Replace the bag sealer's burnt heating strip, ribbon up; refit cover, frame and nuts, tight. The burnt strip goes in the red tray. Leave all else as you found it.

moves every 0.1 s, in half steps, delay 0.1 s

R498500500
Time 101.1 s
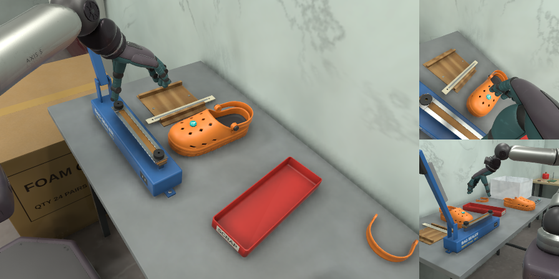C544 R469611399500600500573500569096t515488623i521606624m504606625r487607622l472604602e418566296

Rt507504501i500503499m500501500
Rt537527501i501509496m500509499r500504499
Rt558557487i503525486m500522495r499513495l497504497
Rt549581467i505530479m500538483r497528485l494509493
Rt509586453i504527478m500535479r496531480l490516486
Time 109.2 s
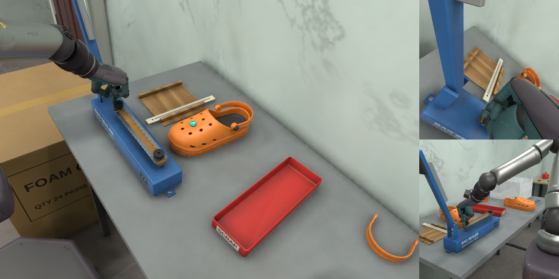C544 R446641423500600500580500560000t521544580i517547624m506544574r490540566l478538560e417547326

R520500465i499503501
R530498466i499503501
R540496476i499503501
R547498487i499506502
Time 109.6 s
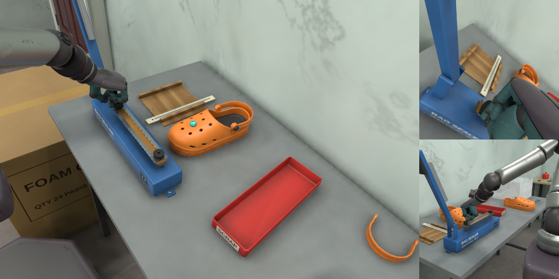C544 R447641417500600500580500560000t521544580i518543623m506544574r490540566l478538560e416549320

R544498505t500501500i498508503
R533500522i498509503
R513500531i499505502
R501498533e521502530
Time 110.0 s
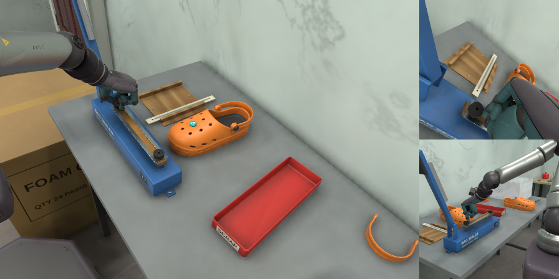C544 R454641417500600500580500560000t521544580i517548625m506544574r490540566l478538560e419551319

R501498533i500499500
R507498532
R509500522
hold
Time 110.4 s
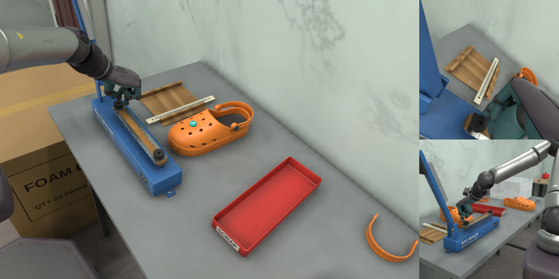C544 R455641423500600500580500560000t521544580i517548625m506544574r490540566l478538560e423551324

hold
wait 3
R498498498
hold
hold
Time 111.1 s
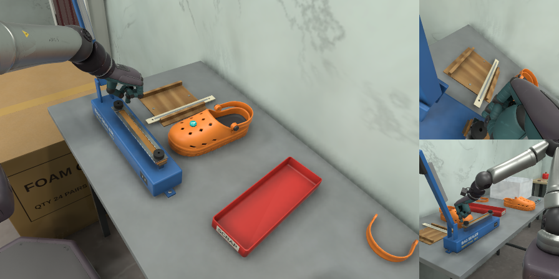C544 R456641424500600500580500560000t521544580i517547624m506544574r490540566l478538560e423551326

R476498496
R456498495
R446498495
R450498498
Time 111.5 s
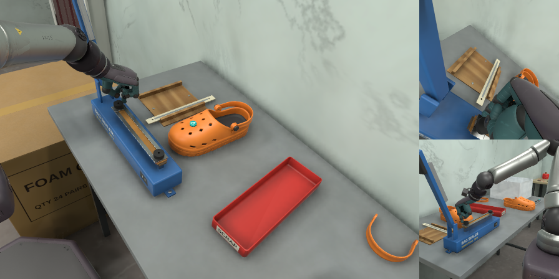C544 R452641424500600500580500560000t521544580i517550625m506544574r490540566l478538560e422550326

R459500489e483492495
R469500479i501495499
R489498470i501497499
R505498468i500499500
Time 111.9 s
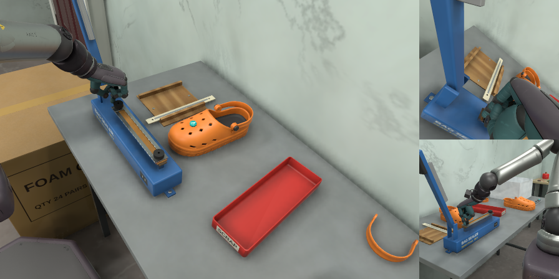C544 R446641422500600500580500560000t521544580i517547624m506544574r490540566l478538560e418548325

R519498469i500501500
R530498468i499502501
R539498474i499503501
R543498485i499503501
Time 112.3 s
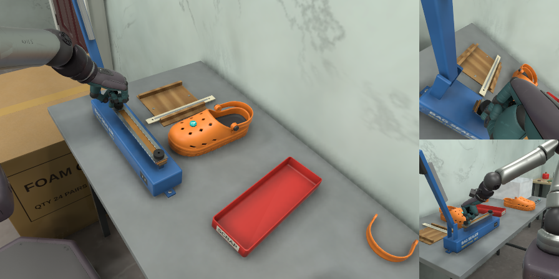C544 R448641417500600500580500560000t521544580i518542622m506544574r490540566l478538560e416549320

R542500503i499506502
R531500519i499507503e528510517
R511500530i499506502e524504526
R490498533e517498531
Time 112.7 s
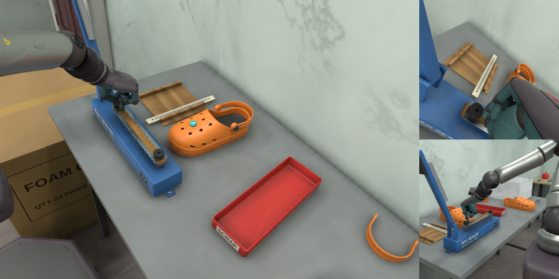C544 R454641417500600500580500560000t521544580i517547624m506544574r490540566l478538560e419551319

R477498531i499503501e507492534
R467498529500500500500i499503501e501488531
R462500522i499501500e494488525
R458500511
